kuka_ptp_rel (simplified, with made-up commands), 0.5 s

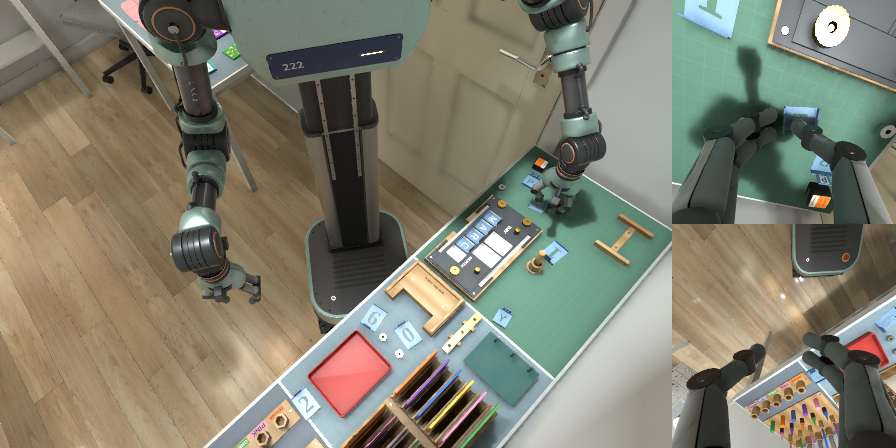R joints -5 11 114 12 -109 -85, 381 -280 203, 0 0 -100, 0 100 0, 41, tips 0 -30 145, 12 28 147, -12 28 147. L joints -37 47 82 52 -47 42, 175 526 25, 0 0 -100, -64 -77 0, 15, tips 0 17 146, 12 -16 147, -12 -16 147. Torso joints 911. Base. Camera 738 -23 1069, -50 -2 -87, 12 99 -10

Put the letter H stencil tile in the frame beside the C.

R: GRIP(41.5)
L: GRIP(0.0)
L: SET_thumb({thumb_x 0.0, thumb_y -8.7, thumb_z 0.1})
L: SET_index({index_x 0.0, index_y 9.2, index_z 0.2})
L: SET_middle({middle_x 0.0, middle_y 11.0, middle_z 0.2})
